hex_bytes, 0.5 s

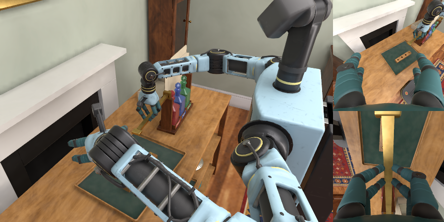R -62 684 929, 0 100 4, -92 -1 39, 11, tips 19 -14 130, 19 13 131, -19 13 131, -19 -14 130. L -151 434 472, -34 59 73, 90 -2 43, 112, tips 19 66 131, 19 -66 131, -19 -66 131, -19 66 131. Base. Camera 937, 1 58 82, 100 -2 0

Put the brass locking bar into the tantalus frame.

54B8048277FF8037F7FFF800800800800800800800800800800800800800800800800800800000800800800800800800800800800800800800800800800
